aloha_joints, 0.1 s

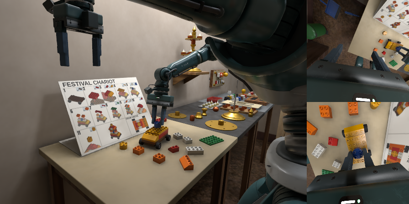R joints 90 20 -113 90 -83 59 -35, 454 -30 92, -4 17 -98, 98 20 0, 30. L joints 105 65 -84 104 -79 107 52, 423 332 344, 1 0 -100, 19 -98 0, 88. Torso joints 423. Base. Camera -24 586 346, 62 -76 -21, -77 -64 3
[1.841, 1.139, -1.474, 1.811, -1.380, 1.868, 0.899, 0.80, 1.579, 0.351, -1.971, 1.571, -1.451, 1.027, -0.603, 0.27, 0.423, 0.000, 0.000, 0.000]

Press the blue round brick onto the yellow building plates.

[1.841, 1.139, -1.474, 1.811, -1.380, 1.868, 0.899, 0.80, 1.574, 0.350, -1.973, 1.568, -1.454, 1.023, -0.599, 0.00, 0.423, 0.000, 0.000, 0.000]
